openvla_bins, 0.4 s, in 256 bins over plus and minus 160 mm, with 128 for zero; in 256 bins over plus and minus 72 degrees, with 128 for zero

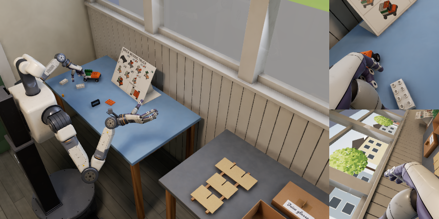R -91 -19 1638, 69 -68 23, 66 47 -59, 96, tips 15 -12 123, 21 106 124, 4 106 125, -13 107 122, -28 104 102. L -678 -243 2381, 8 87 50, -94 22 -24, 59, tips 15 4 124, 15 -97 126, 6 -43 74, -10 -40 66, -21 -39 59. Base. Camera 1410, -2 -76 -65

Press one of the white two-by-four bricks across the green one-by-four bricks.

128 128 128 128 128 128 255 128 128 128 128 128 128 128 128 128 128 128 128 128 128 128 127 131 129 129 129 129 157 128 128 128 128 128 128 128 128 128 128 128 128 128 128 128 128 128 128
